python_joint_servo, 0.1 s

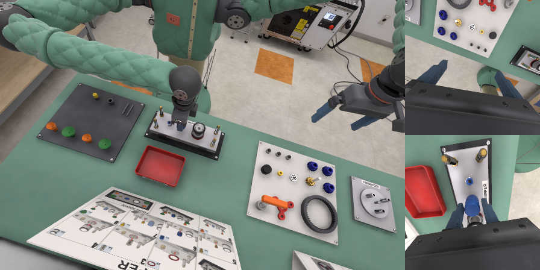R joints 102 21 -90 104 -79 92 -3, 675 98 84, 0 -1 -100, -100 5 0, 41. L joints -17 126 24 98 124 -89 20, 688 532 272, 0 0 -100, 0 -100 0, 110. Torso joints 480. Base. Camera 1011 140 678, -45 6 -89, -14 98 13
right.servo_j([1.774, 0.358, -1.563, 1.823, -1.372, 1.603, -0.050])
right.gripper.move(0.041)
left.servo_j([-0.294, 2.195, 0.427, 1.703, 2.164, -1.548, 0.355])
left.gripper.move(0.110)
torso.move(0.480)
base.move(0.000, 0.000, 0.000)

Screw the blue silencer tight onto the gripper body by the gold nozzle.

right.servo_j([1.752, 0.357, -1.535, 1.824, -1.390, 1.628, -0.515])
